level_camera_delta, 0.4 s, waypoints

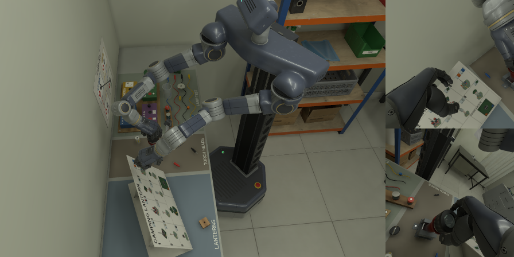R -199 1186 834, 0 100 0, 99 0 -12, 42, tips 15 8 124, 15 86 125, 6 43 74, -10 40 66, -21 39 60. L -178 1081 612, 0 100 0, 100 0 3, 50, tips 15 -14 124, 24 -79 125, 6 -80 126, -10 -40 66, -21 -39 59. Base. Camera 1379, 0 81 59, 100 0 0

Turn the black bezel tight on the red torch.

R499500500500489500500t500500500i500500500m500500500r500500499l500500500 L500500501500500500499t500500500i500500500m500500500r500500500l500500500 B500500500
